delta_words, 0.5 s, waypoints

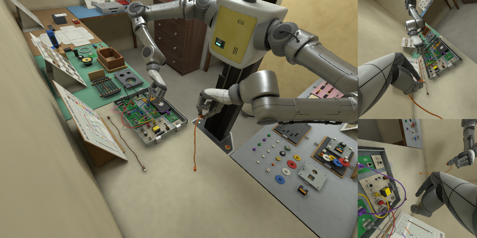R -92 562 620, -39 75 -54, 81 0 -58, 15, tips 15 29 134, 16 73 135, 7 47 80, -11 44 72. L 125 446 431, -28 95 -12, 73 13 -67, 0, tips 17 -40 133, 17 -61 135, 7 -49 68, -11 -47 60. Base. Camera 760, 5 74 67, 100 -7 0

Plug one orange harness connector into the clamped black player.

R right 18 down 25 near 67 close 1t500500500i500499500m500500499r500500500 L left 76 up 28 away 21 tipnear 10 cw 11 tipleft 1 open 1t506462480i508535479m500501500r500500500 B500500499
